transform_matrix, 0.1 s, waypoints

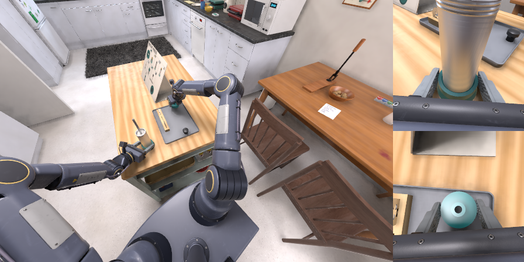R 673 -381 48, 50 -4 -87, -8 -100 0, 59. L 511 -77 28, 39 -83 -41, -91 -42 -1, 65. Base. Camera 30 -48 680, 45 -38 -81, -64 -77 0
right matrix: 0.864 -0.076 0.498 0.673 -0.067 -0.997 -0.035 -0.381 0.499 -0.003 -0.867 0.048; gripper: 0.059
left matrix: 0.168 -0.905 0.390 0.511 -0.370 -0.425 -0.826 -0.077 0.914 -0.005 -0.407 0.028; gripper: 0.065
base: 0.000 0.000 0.000

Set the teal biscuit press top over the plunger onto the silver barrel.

right matrix: 0.864 0.086 0.496 0.661 0.073 -0.996 0.045 -0.356 0.498 -0.003 -0.867 0.100; gripper: 0.049
left matrix: 0.169 -0.907 0.386 0.511 -0.374 -0.421 -0.826 -0.077 0.912 -0.005 -0.410 0.028; gripper: 0.055
base: 0.000 -0.001 -0.001
